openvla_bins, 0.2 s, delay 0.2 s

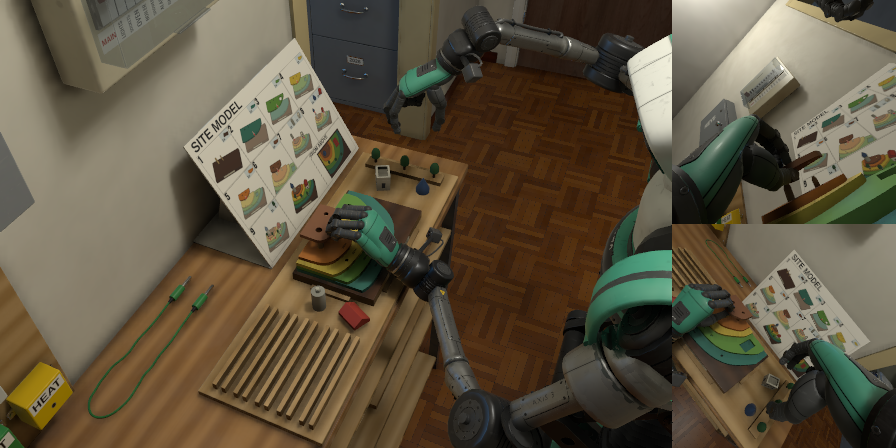R 157 -193 1269, 5 71 70, -100 -3 10, 60, tips 15 9 124, 24 84 126, 6 85 125, -10 40 66, -22 39 60. L -10 -7 1229, -90 -13 42, 19 74 65, 2, tips 16 -21 126, 20 -38 109, 6 -39 107, -11 -40 109, -20 -38 94. Base. Camera 973, -4 -71 -70

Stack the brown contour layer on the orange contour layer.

128 128 128 128 128 128 160 128 128 128 128 128 128 128 128 128 128 128 128 128 128 128 128 132 130 123 130 126 0 128 128 128 128 128 128 128 128 128 128 128 128 128 128 128 128 128 128
